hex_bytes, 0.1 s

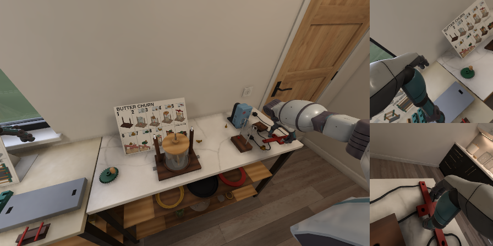R 643 658 639, 0 100 1, 89 0 -46, 80, tips 21 8 153, 34 108 155, 9 108 154. L -579 364 258, 0 100 0, 5 0 -100, 119, tips 21 28 143, 30 -144 145, 6 -144 146. Base. Head -18 40. Camera 678, 0 64 77, 100 0 0

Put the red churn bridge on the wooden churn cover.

80080080080080080053D800800800800800800800800800800800800800800800000800800800800800800800800800800800800800800
